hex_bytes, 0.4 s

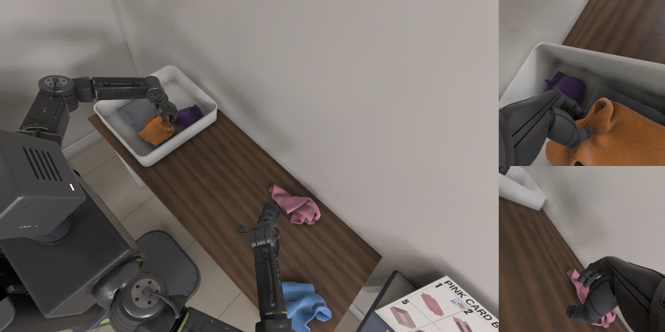R 169 898 263, 6 99 16, 35 -17 92, 40, tips 12 13 104, 18 65 105, 3 65 105, -11 65 102, -24 68 92. L -252 972 700, -37 91 -16, -83 -40 -38, 8, tips 15 -31 103, 18 -51 104, 4 -51 104, -10 -48 102, -23 -49 92. Base. Camera 1828, 11 89 45, 99 -13 0

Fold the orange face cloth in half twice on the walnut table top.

80080080080080080082780080080080080080080080080080080080080080080084394B6D08FB814808FE6800800800800800800800800800800800800800800800800800800
